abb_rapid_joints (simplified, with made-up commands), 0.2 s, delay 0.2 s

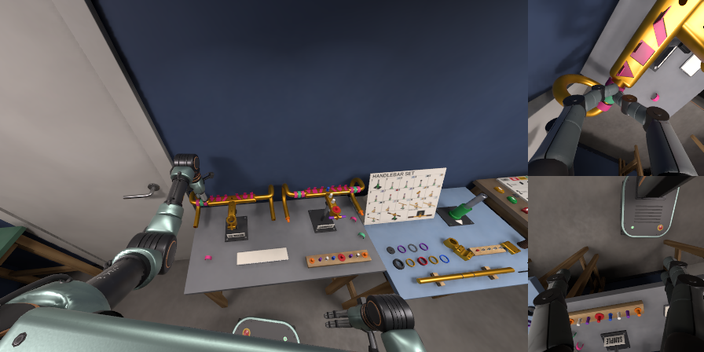R joints -39 14 127 12 -88 -85, 198 -273 944, -1 2 -100, -6 100 2, 126, tips 0 -75 146, 12 74 147, -12 74 147. L joints 32 13 67 11 -98 39, 573 339 1021, 2 0 -100, -72 -69 -2, 5, tips 0 4 144, 12 -5 146, -12 -33 147. Torso joints 932. Base. Head 6 47. Camera 120 3 1694, 68 8 -73, 11 -99 0
T_ROB_R: MoveAbsJ [-39.4,14.1,127.4,12.2,-88.0,-85.1], v10, fine, tool0;
T_ROB_R: g_MoveTo 126.1;
T_ROB_R: Set_thumb [0.0,-74.9,145.6];
T_ROB_R: Set_index [11.5,73.7,146.7];
T_ROB_R: Set_middle [-11.5,73.7,146.7];
T_ROB_L: MoveAbsJ [31.7,12.8,66.6,11.1,-97.9,38.9], v10, fine, tool0;
T_ROB_L: g_MoveTo 5.2;
T_ROB_L: Set_thumb [0.0,3.6,144.2];
T_ROB_L: Set_index [11.5,-4.5,145.6];
T_ROB_L: Set_middle [-11.5,-32.8,146.6];
Set_torso [932.2];
Set_base [0.0,0.0,0.0];
Set_head [6.2,47.1];

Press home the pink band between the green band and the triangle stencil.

T_ROB_R: MoveAbsJ [-40.1,14.7,128.1,12.6,-87.7,-84.6], v40, fine, tool0;
T_ROB_R: Set_index [11.5,73.6,146.8];
T_ROB_R: Set_middle [-11.5,73.6,146.8];
T_ROB_L: MoveAbsJ [26.0,13.8,79.7,12.8,-103.8,43.9], v300, fine, tool0;
T_ROB_L: g_MoveTo 9.5;
T_ROB_L: Set_thumb [0.0,6.0,143.6];
T_ROB_L: Set_index [11.5,-7.6,145.1];
T_ROB_L: Set_middle [-11.5,-35.8,146.6];
Set_torso [930.9];
Set_base [0.3,0.0,0.0];
